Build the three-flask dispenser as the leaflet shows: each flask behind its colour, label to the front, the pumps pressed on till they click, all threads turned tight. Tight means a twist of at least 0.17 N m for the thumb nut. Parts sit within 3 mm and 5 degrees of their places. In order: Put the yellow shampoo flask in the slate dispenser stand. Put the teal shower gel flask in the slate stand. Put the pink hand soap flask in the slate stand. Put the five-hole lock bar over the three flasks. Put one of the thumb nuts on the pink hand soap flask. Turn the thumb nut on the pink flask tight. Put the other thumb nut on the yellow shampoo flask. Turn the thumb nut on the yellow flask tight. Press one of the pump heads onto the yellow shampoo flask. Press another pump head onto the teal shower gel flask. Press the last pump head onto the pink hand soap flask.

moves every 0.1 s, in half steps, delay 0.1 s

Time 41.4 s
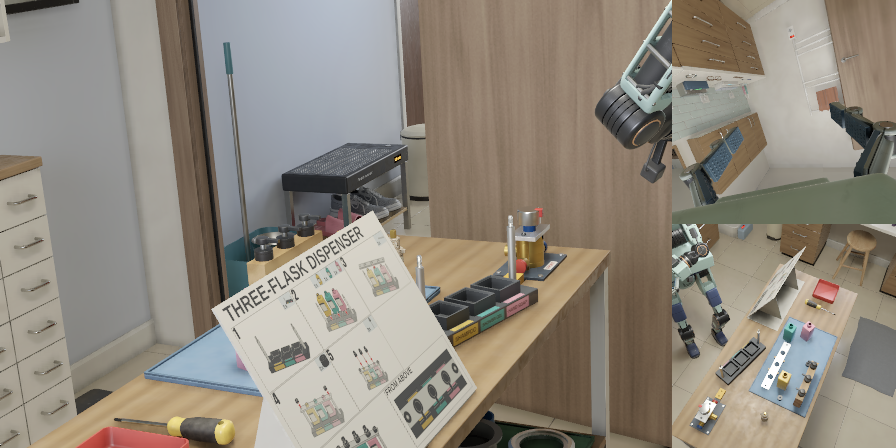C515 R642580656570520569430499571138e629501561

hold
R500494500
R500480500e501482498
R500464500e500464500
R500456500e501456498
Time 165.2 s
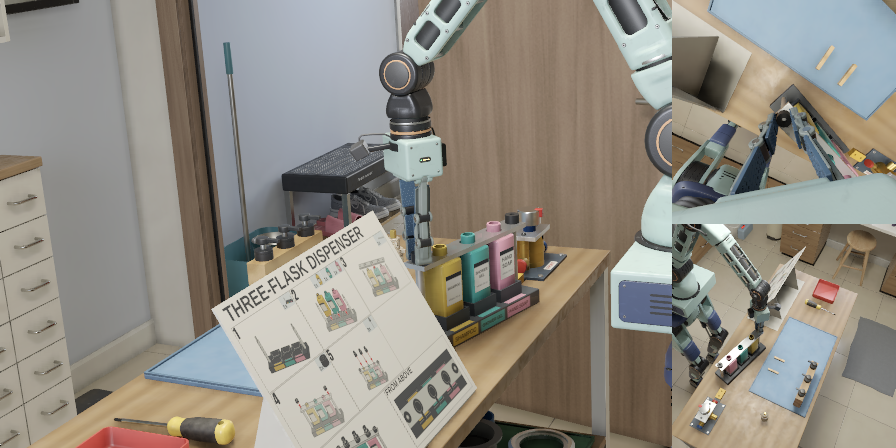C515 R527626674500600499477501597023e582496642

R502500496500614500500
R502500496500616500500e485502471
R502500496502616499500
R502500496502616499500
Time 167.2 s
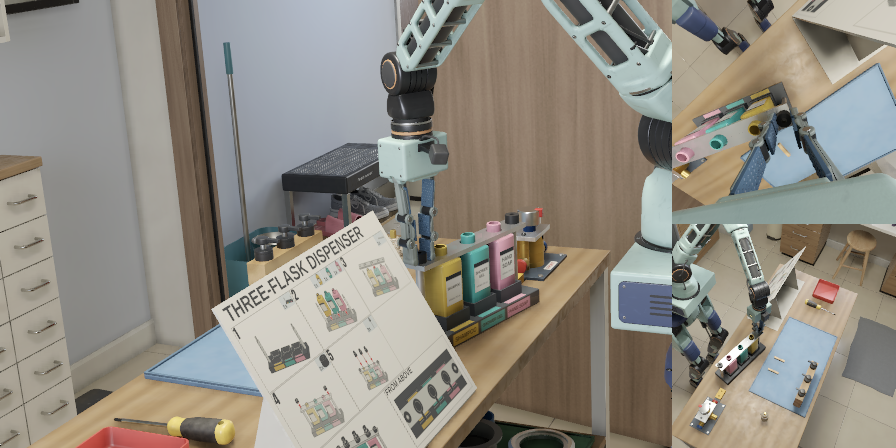C515 R527626674499600500421499438023e563507612

hold
R501500497500498500513
hold
hold
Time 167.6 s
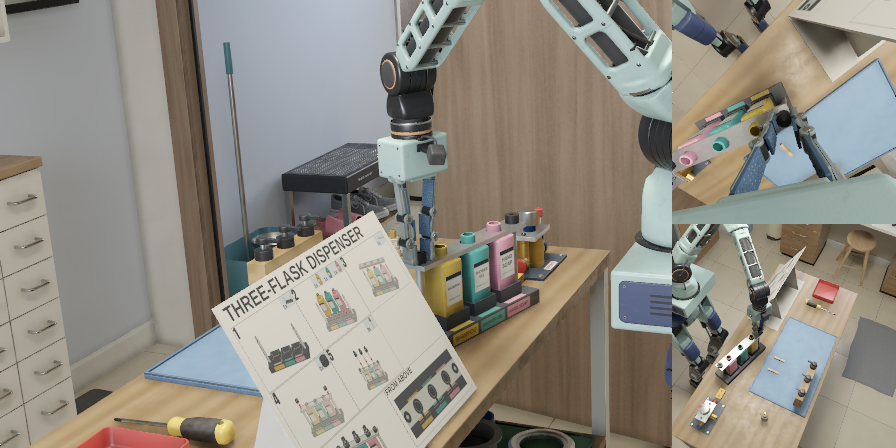C515 R527626674499600500420499440023e563507611

hold
R500500500499492498500
R500500500499450498500
R500500500500408500500
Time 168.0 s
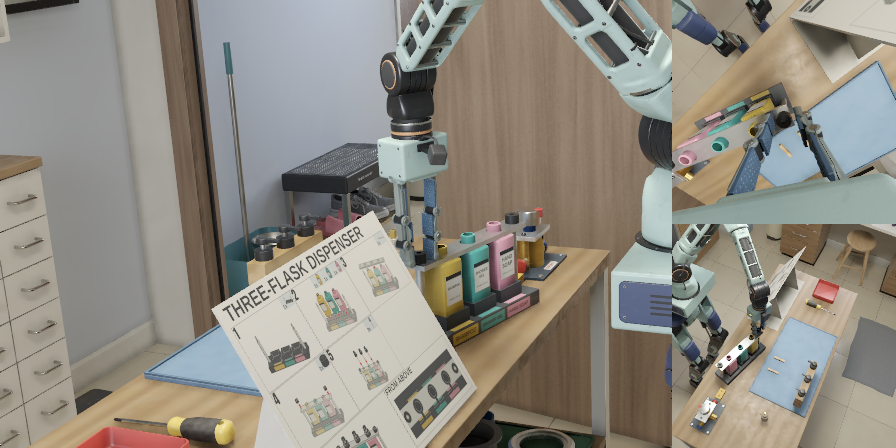C515 R527626674500600500422500438036e563507611

R501500502500390500500
R503500501500384500500
R500500500498384501500
R500500500498386501500
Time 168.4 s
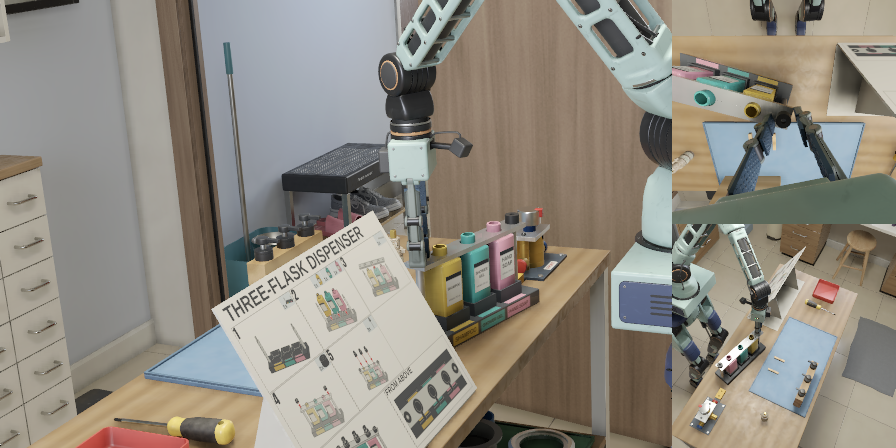C515 R527627674500600500489500401036e568502619

R500500500500386500500
R500500500500388500500
R500498500498386501500
R500498500498384501500
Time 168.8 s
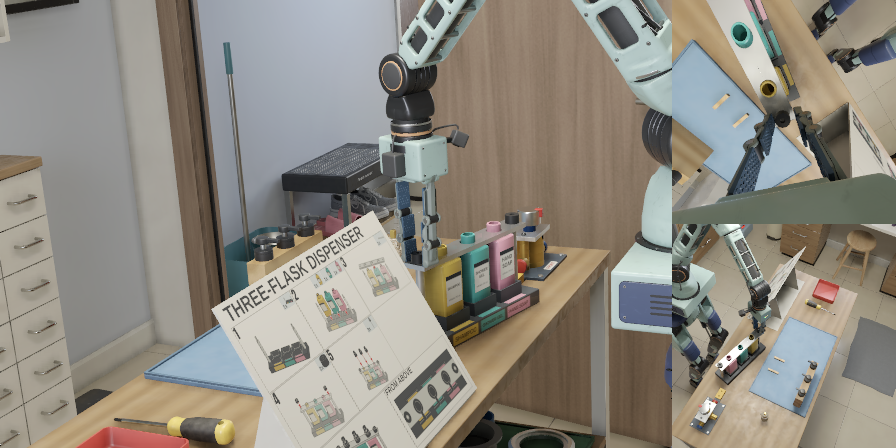C515 R527627674500600500569500427036e573499626

R500500500500384500500e512494521
R500500500500386500500
R500500500500386500500
R501500502500386500500
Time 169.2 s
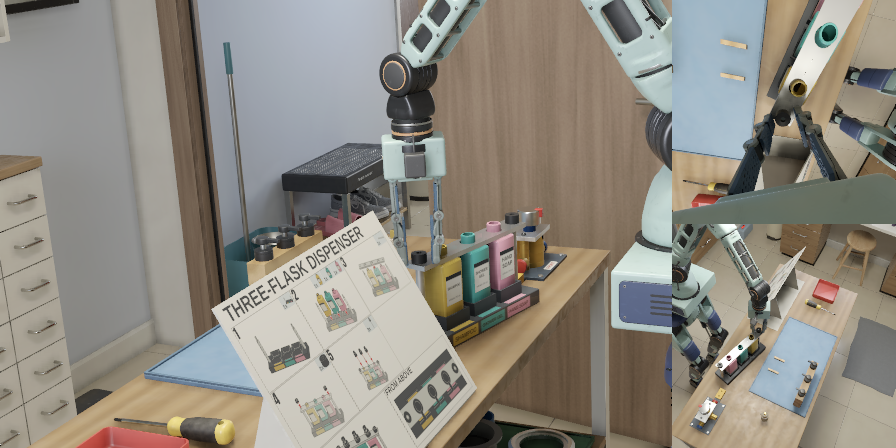C515 R527627674500600500600500507036e576498631

R500500500499388498500
R500500500499386498500
R500500500498384501500
R500500500498386501500
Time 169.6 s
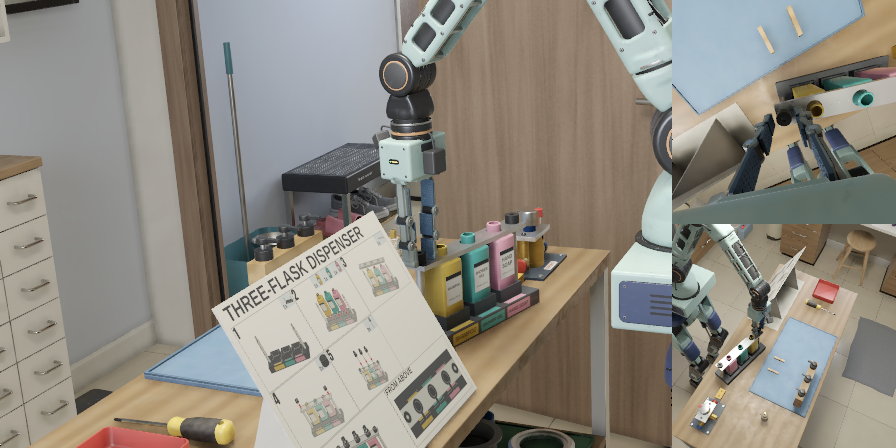C515 R527627674501600500558500581036e579497636

R499500503500384500500
R498500501500386500500
R500500500500384500500
R500500500500386500500
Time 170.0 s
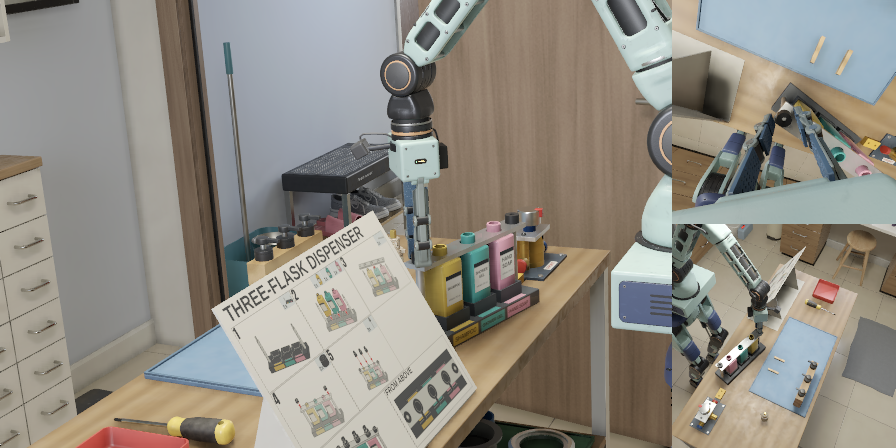C515 R527627674500600500474500597036e582496641

R500500500500386500500
R500500500500386500500
R500500500500386500500e505500513
R500500500500394500500
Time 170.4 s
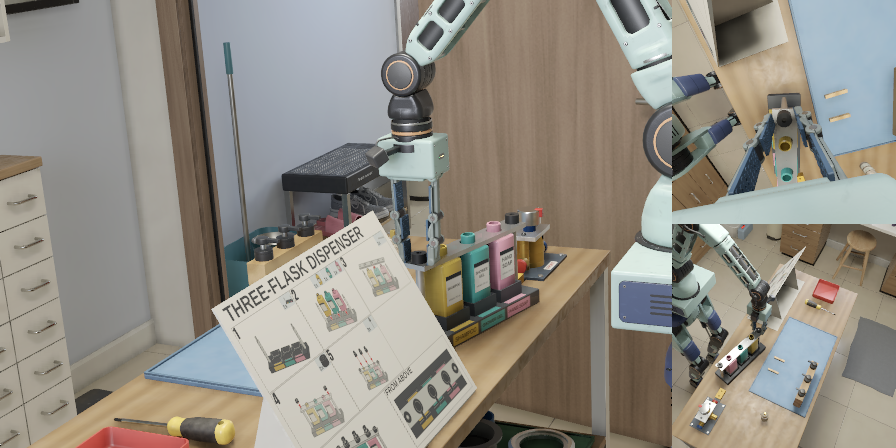C515 R527627674500600500409500541036e584496645

R500500500500434500500
hold
hold
hold
